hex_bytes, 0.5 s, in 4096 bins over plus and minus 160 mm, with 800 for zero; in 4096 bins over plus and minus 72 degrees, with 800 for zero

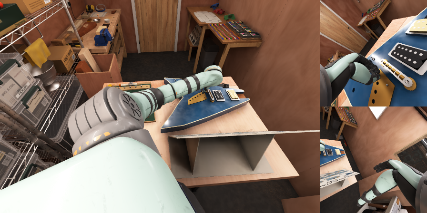R 283 31 125, 0 100 0, 87 0 50, 81, tips 13 -10 103, 18 89 104, 3 90 105. L 251 541 589, 0 100 0, -9 0 -100, 1, tips 12 -32 104, 20 -43 105, 5 -48 105. Base. Head 60 49. Camera 604, 0 75 66, 100 0 0

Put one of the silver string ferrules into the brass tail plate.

8008008008008008000008008008008008008008008008007FF7FC83F800800800FFF800800800800800800800800800800800800800800
